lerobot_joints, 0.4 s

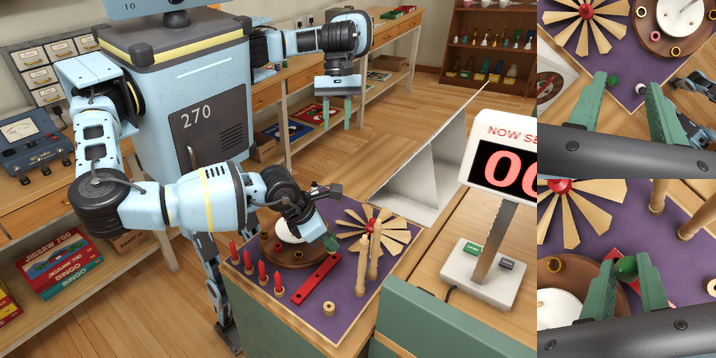R joints 85 28 -90 89 76 -53 4, 532 -37 109, 27 43 -86, 85 -52 1, 22. L joints 99 54 -77 124 92 -81 18, 394 166 274, 21 -29 -93, -81 -59 0, 39. Torso joints 516. Base. Camera 846 -459 665, -63 52 -58, 69 71 -10
{"right_j1.pos": 84.9, "right_j2.pos": 28.1, "right_j3.pos": -90.2, "right_j4.pos": 89.4, "right_j5.pos": 75.9, "right_j6.pos": -53.0, "right_j7.pos": 4.4, "right_grip.pos": 20, "left_j1.pos": 98.6, "left_j2.pos": 53.6, "left_j3.pos": -77.1, "left_j4.pos": 124.3, "left_j5.pos": 91.8, "left_j6.pos": -80.7, "left_j7.pos": 17.8, "left_grip.pos": 35, "t1.pos": 515.6, "forward.pos": 0.0, "left.pos": 0.0, "turn_left.pos": 0.0}

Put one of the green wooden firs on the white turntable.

{"right_j1.pos": 87.0, "right_j2.pos": 36.8, "right_j3.pos": -89.7, "right_j4.pos": 104.4, "right_j5.pos": 84.0, "right_j6.pos": -56.1, "right_j7.pos": -8.3, "right_grip.pos": 0, "left_j1.pos": 98.6, "left_j2.pos": 53.6, "left_j3.pos": -77.1, "left_j4.pos": 124.3, "left_j5.pos": 91.8, "left_j6.pos": -80.7, "left_j7.pos": 17.8, "left_grip.pos": 35, "t1.pos": 515.5, "forward.pos": 0.0, "left.pos": 0.1, "turn_left.pos": 0.0}
